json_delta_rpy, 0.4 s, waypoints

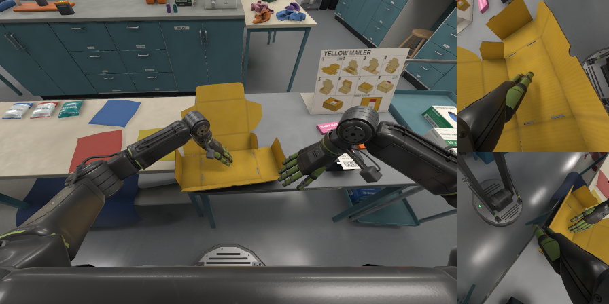R 355 -277 945, 12 -47 -87, -7 87 -48, 30, tips 55 104 74, 27 143 97, 5 154 102, -18 145 97, -40 123 85. L 461 79 837, -16 39 -91, -37 83 42, 29, tips 56 -104 74, 27 -143 97, 4 -153 102, -18 -145 97, -40 -123 85. Base. Head 0 54. Camera 93 -2 1429, 59 0 -81, 0 -100 0

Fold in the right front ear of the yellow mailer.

{"right": {"position": {"x": -6.9, "y": -11.1, "z": -6.1}, "rotation": {"roll": -0.4, "pitch": 0.6, "yaw": 5.0}, "thumb": {"thumb_x": -0.6, "thumb_y": 0.2, "thumb_z": 0.2}, "index": {"index_x": -0.1, "index_y": 0.0, "index_z": -0.1}, "middle": {"middle_x": 0.0, "middle_y": 0.0, "middle_z": -1.0}, "ring": {"ring_x": 0.0, "ring_y": 0.2, "ring_z": -0.3}}, "left": {"position": {"x": -4.7, "y": 5.4, "z": -10.3}, "rotation": {"roll": 3.7, "pitch": 2.6, "yaw": 0.3}, "grip": 0.15, "thumb": {"thumb_x": 0.5, "thumb_y": -0.2, "thumb_z": 0.2}, "index": {"index_x": 0.1, "index_y": 0.0, "index_z": 0.0}, "middle": {"middle_x": -0.2, "middle_y": 13.1, "middle_z": 12.3}, "ring": {"ring_x": 0.1, "ring_y": 0.2, "ring_z": 0.2}, "little": {"little_x": -0.4, "little_y": 0.0, "little_z": 0.1}}, "base": {"forward": 0.0, "left": 0.1, "turn_left": 0.0}}
